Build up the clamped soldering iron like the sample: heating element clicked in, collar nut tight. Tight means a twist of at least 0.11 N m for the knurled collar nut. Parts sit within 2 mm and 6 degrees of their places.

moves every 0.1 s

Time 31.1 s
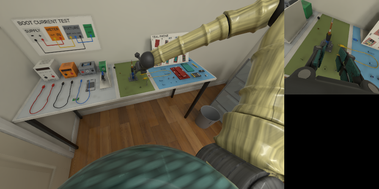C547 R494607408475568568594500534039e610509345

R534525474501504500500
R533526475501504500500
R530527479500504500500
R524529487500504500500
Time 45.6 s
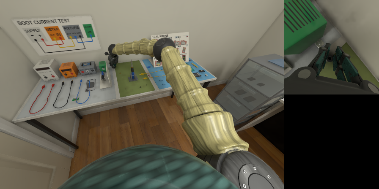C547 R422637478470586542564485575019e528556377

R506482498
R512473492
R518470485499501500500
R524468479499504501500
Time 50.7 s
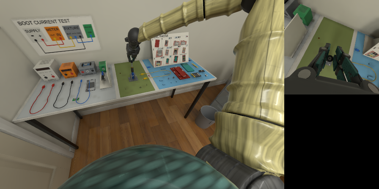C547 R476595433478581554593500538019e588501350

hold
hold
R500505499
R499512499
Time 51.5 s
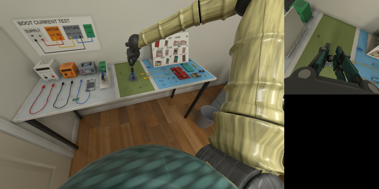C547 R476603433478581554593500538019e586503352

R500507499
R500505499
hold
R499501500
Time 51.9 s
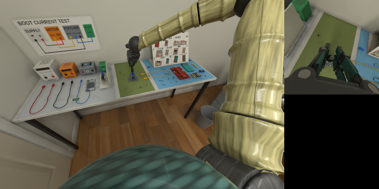C547 R476605433478581554593500538019e586504353

hold
hold
R500500500500500500511
hold
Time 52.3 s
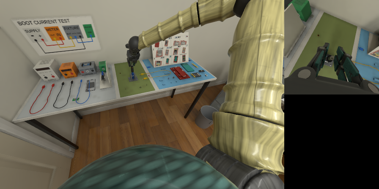C547 R476605433478581554593500538026e586504353

hold
hold
R500500499499500500500
R500501499494500498500
R501502499488500495500
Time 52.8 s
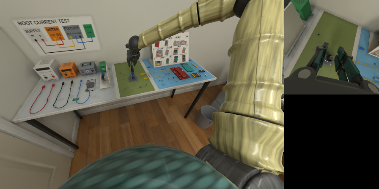C547 R476605433479583551593500538031e585505353

R500504498482500492500
R500505497478500491500
R501504497476500490500
R501504497476500490500
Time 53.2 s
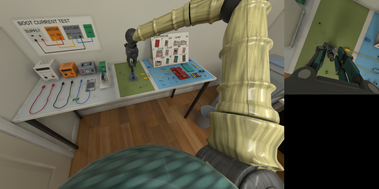C547 R477607432491597524593499537031e580510359

R500503497479500492500
R500503498484500494500
R501501499491500496500
R500500499
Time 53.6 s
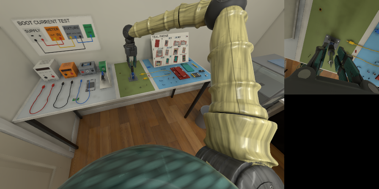C547 R477608431500600500593500538030e572516364

hold
hold
R499500500500480500500
R499501500500459500500
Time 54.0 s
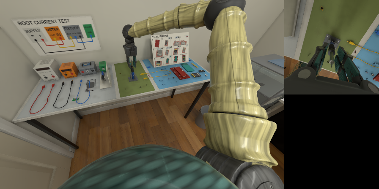C547 R477608431501600500587499549030e573517364

R500501500500452500500
R500500500500452500500
R500500500499451500500
R499500500499451500500
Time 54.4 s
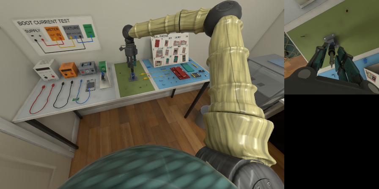C547 R477608431501600500532500595030e576524367

R500500500500451500500
R500500499500451500500
R500500499500451500500
R499500500500451500500
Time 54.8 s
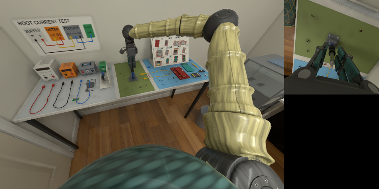C547 R477608430501600500460501592030e579529369

R500500500500451500500
R500499500499451500500
R500499500499451500500
R500501499500452500500
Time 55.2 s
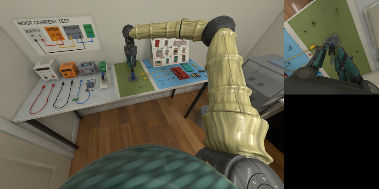C547 R477608431501600499409501540030e580534370

R500500499500452500500
R500500500500451500500
R499500500500451500500
R499500500500458500469
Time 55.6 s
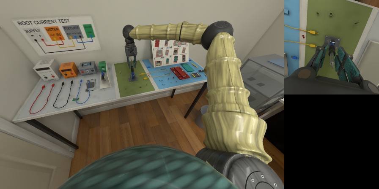C547 R477608431501600500405500468030e582538371

R500500500500494500500
R500500499500532500500
R501499500500549500500
R500499499500553500500
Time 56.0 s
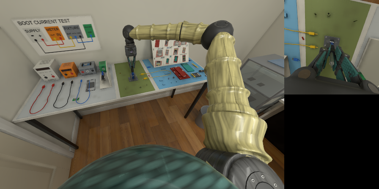C547 R477609431500600500400500493016e582537371

R500499499500554499500
R500499499500553499500
R500499499500553500500
R500499499500553499500
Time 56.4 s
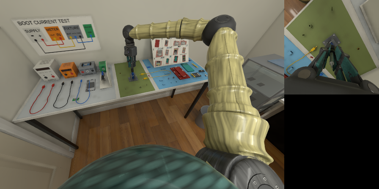C547 R477609431500600500426500567016e580532370

R500499499500553499500
R500499499500553500500
R500499499500552500500
R500499499500552499500
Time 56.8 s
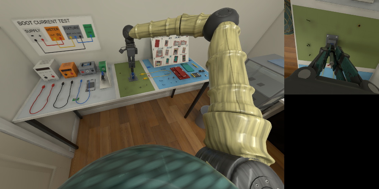C547 R477609431500600500496500600016e578527368

R500499499500552499500
R500499499500552500500
R500499499500552499500
R500499499500553499500
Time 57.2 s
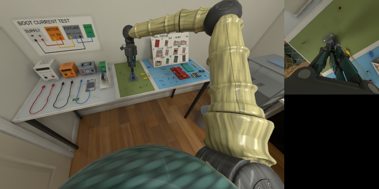C547 R477609431500600499568500574016e575521366

R500499499500553500500
R499499499500553499500e487480491
R499499499500554499500
R499499499500555499500
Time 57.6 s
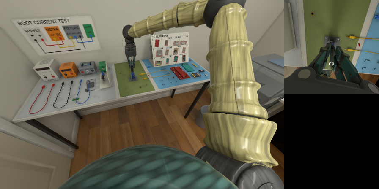C547 R477609431500600500600500502016e570513363

R499499499500555499500
R499499499500555499500
R499499498500555499500
R499499498500554499500e478479488
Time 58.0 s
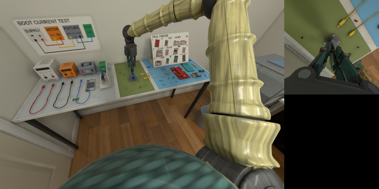C547 R477609431500600500568500427016e563505359

R499499498500554499500
R498499498500555499500
R498499498500548499500
R498499498500527500500
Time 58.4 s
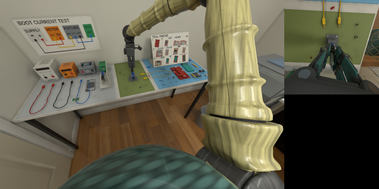C547 R477609431500600500496500400016e553497354

R499499498499509500500
hold
hold
R499499499500500500500
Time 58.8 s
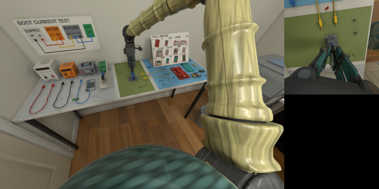C547 R477609431500600500488500401016e552496353

hold
hold
hold
R500499499500500500500
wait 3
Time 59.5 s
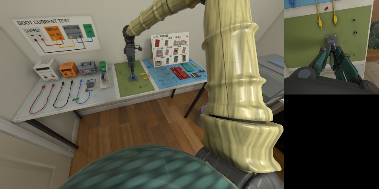C547 R477609431500600500487500401016e552496353

R499499499500478500512
R499499499500457500500
R499499499499449500500
R499500499499447500500
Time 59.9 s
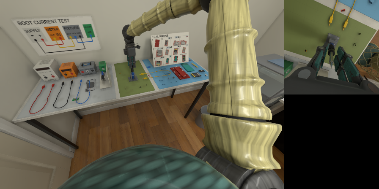C547 R477608431501600499545499411028e559501357

R500501500500445500500
R501500500500445500500
R500499500500445500500
R499500500500445501500
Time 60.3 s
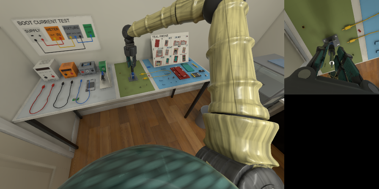C547 R477608431501600500597499474028e567510361

R500500500500445500500
R501500500500445500500
R500500500499446500500
R500500500499448500500
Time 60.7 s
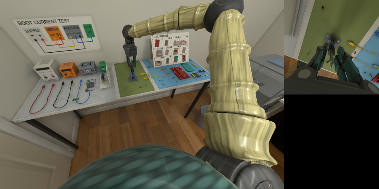C547 R477608431501600499585500553028e573518365

R499500500500448500500
R500500499500448500500
R500500499500448500500
R500500500499447500500
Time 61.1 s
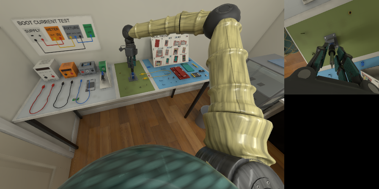C547 R477608430501600500522500598028e577525367

R500500500499447500500
R500500500500448500500
R499500499500448501500
R500500499500448500500
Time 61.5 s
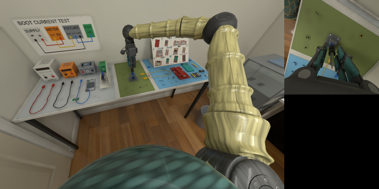C547 R477608430500600500446500584028e579531369

R500500500500448500500
R500500500499448500500
R500500500499448500500
R499500500500448500500
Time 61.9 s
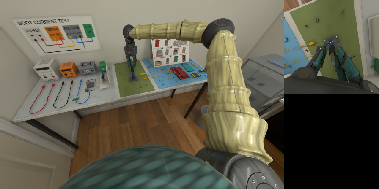C547 R477608431500600499402501521028e581536371

R499500499500448500500
R500500499500448500500
R500500500500452500471
R500500500500487500500
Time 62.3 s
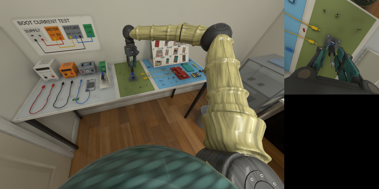C547 R477609430500600499411500454025e582540372

R500499500500528500500
R501499500500549499500
R501499499500553499500
R500499499501553500500
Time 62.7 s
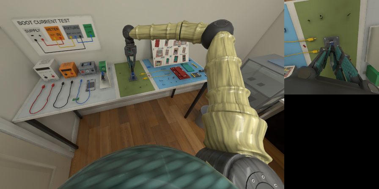C547 R477609431500600499402500521016e581537371

R500499499501553500500
R501499499500553499500
R501499499500553499500
R501499499500554499500
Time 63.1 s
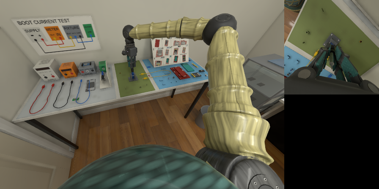C547 R477609431500600500446500584016e580532369

R500499499500554499500
R500499499500553500500
R500499499500553500500
R500499499500553499500
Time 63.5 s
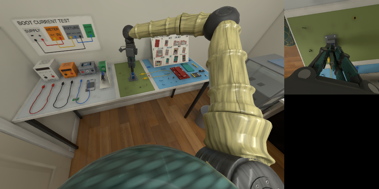C547 R477609431500600500522500597016e578527368

R500499499500553499500
R500499499500553500500
R500499499500552500500
R500499499500553500500e489481493
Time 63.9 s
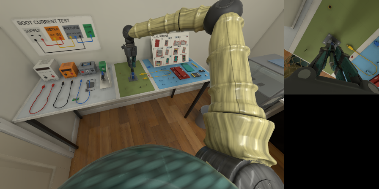C547 R477609431500600500585500553016e574520366

R500499499500554499500
R500499499500555499500
R499499499500555499500
R499499499500555499500
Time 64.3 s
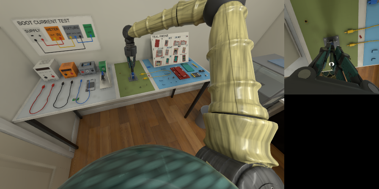C547 R477609431500600500596500473016e569513363

R499499499500555499500
R499499499500555499500
R499499498500555499500e479479488
R499499498500555499500
